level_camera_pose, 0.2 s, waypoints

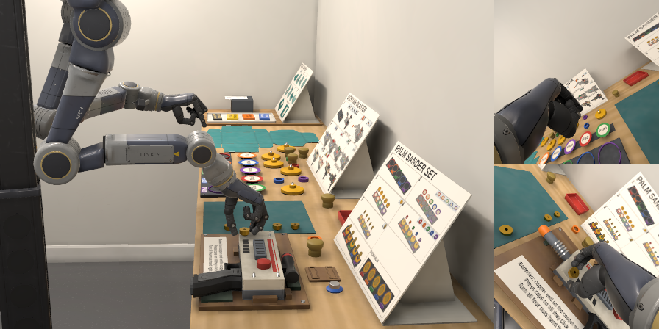R -1 548 1383, -1 100 -1, 93 1 38, 31, tips 16 24 124, 24 69 125, 6 69 125, -10 41 60, -22 39 54. L -128 394 1843, 64 76 4, -76 65 -4, 0, tips 21 -44 80, 17 -48 124, 6 -44 74, -10 -40 66, -22 -39 59. Base. Camera 614, 0 27 96, 100 -1 0
R500637596499600499593501538031t500500500i500500500m500500500r500500500l500500500 L468598711564576504424565496000t500500500i500500500m500500500r500500500l500500500 B500500500

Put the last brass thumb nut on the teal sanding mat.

R500637597499600500595501469021t499506500i500496500m500495500r500499506l501500505 L468598711564577503423564496000t500500501m500500501
